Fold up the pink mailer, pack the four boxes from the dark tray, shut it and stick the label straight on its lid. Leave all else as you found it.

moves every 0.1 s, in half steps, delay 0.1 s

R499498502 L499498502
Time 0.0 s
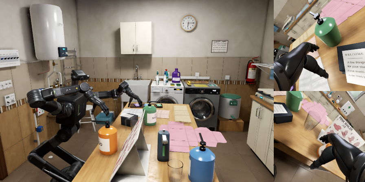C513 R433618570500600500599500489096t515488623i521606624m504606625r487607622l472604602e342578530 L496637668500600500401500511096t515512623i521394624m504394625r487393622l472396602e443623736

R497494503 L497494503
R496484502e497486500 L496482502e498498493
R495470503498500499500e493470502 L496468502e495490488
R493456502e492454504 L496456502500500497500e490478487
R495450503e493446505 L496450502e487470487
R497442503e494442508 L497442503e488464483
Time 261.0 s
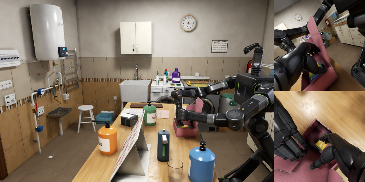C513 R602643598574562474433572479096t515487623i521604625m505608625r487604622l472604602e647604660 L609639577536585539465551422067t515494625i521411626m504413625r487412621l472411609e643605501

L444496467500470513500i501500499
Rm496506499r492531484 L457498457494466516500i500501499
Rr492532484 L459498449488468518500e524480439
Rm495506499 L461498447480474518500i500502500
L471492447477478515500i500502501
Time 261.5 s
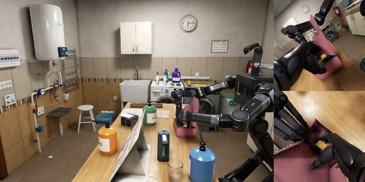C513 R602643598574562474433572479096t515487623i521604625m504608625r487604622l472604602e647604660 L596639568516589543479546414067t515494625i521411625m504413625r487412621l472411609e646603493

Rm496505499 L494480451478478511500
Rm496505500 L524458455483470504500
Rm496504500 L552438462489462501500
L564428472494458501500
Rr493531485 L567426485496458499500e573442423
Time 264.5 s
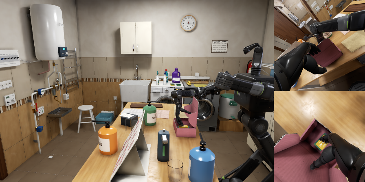C513 R602643599574562474433571480096t515487623i521604625m504607625r488606621l472604602e647604660 L637600599487599503597514481066t515494625i521413626m504413625r487412621l472411609e632551522

hold
hold
Rr488527487 L493502499
Rm500500499
Rm500499499
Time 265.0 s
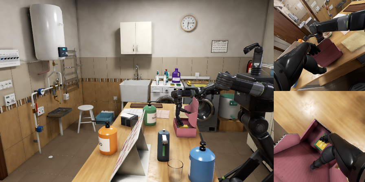C513 R602643599574562474433571479096t515487623i521604625m504607626r488606621l472604602e647604660 L637601599487599503597514480066t515494625i521413626m504413625r487412621l472411609e632552522

hold
Rr488527487
Lt500503500i500497500m500497500r500497500l500496499
Rr488527488 L483512504503500503500t500506500i500494500m500494500r500494500l500494498
Rr488527488 L465524510506498505500
Rr487526488 L449524512506498508500
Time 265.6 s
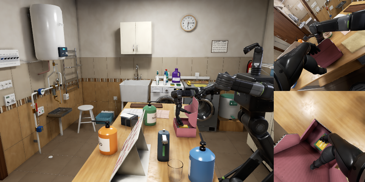C513 R602643599574562474433571479096t515487623i521604625m504606625r488605621l472604602e647604660 L635602599486599505597515481074t515498625i521409626m504409625r487408621l472407608e632552521

L441510509
L439506505502500510500
L439512505503500513500m500498500e501506486
R509530508500502490500 L444526505503500521500m500496500
L448540504506500528500m500495500
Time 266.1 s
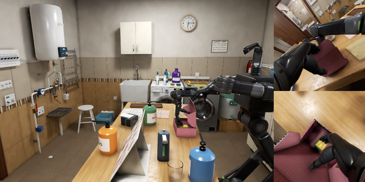C513 R601643599574561474433572479096t515488623i521604625m504606625r488604622l472604602e647603660 L623605601479597507596522482077t515500625i521407626m504410625r487407621l472406607e632556518

L455550504505500525500m500495500
Rr487528487 L463554504
Rt501497499 L475542502502498504500m500493501
R513530506
Rt501496499 L497508500
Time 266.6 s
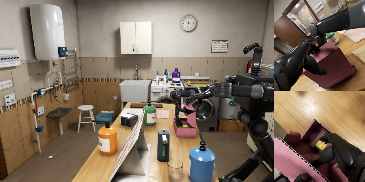C513 R601643599575561473434572479096t515489623i521604625m504606625r488603622l472604602e647603659 L612615602463592510591538483079t515500625i521407626m504406625r487406621l472406607e631564518

hold
hold
R511510506t501499500i500499501m500497501r491517494l500499501 L499504502m500499500
R506492508500502490500t500505501i500495500m500494500r498500499l501495503
R484482510501502486500t500505501i500495501r500495500l501493504 Lm500501500
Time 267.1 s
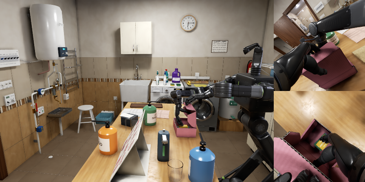C513 R602643599575561474434572480096t515491624i521603625m504605625r486607621l472604602e647603660 L612616602463592510591538483080t515500625i521407626m504404625r487406621l472406607e631564518

R460478514502504481500t500505500i500494500m500495500r502492501l500496502
R449470512t500503500i500498500m500499500r502492501l500497502
R449470518498500506500t500510502i500494501m500497501r501494501 Lm500505501
R451472525494496526500t500501500i500499500m500497500 Lm500506501
R459478528492492538500t500508501i500496501 Lm500507501
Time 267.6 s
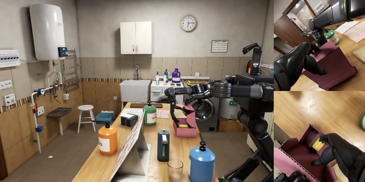C513 R591637603578557473438576480082t515500625i521595626m504599626r487597622l472597606e642593650 L611616602463592510591538483081t515500625i521407626m504402625r487406621l472406607e631564518

R468484526491492539500t500515500i500492501m500496500 Lm500507500
R479490522491492539500t500497499i500501499m500499500
R483494520490492541500i500504499 Lm500507500
R487498523490490541500 Lm500506500
R491500526492488538500e525522557 Lm500506500
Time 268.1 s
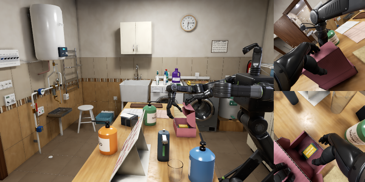C513 R583635609556578472418548470080t515501625i521595626m504595625r487596622l472597606e645596662 L612616602463592510591538483079t515500625i521407626m504405625r487406621l472406607e631564518

R499504533496486536500 Lm500506500
R506506543500480531500
R514508558505474525500 L503504500
R522508570509468520500 L500506500
R529510578513466519500 L498508499
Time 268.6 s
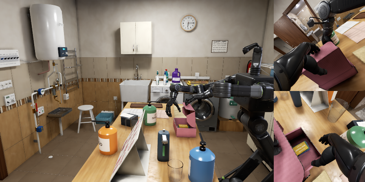C513 R583637620537591480414525455083t515498624i521596625m504596625r487596622l472597606e652601676 L611616602463592510591538483078t515500625i521407626m504407625r487406621l472406607e631564518

R533510579514466517500 L498510499500500497500
R539508579512466517500 L497512500
R551508576508464519500 L496514499
R572508570501468521500 L494514501498502496500m500504500
R591508559495472525500e597512590 L496514499
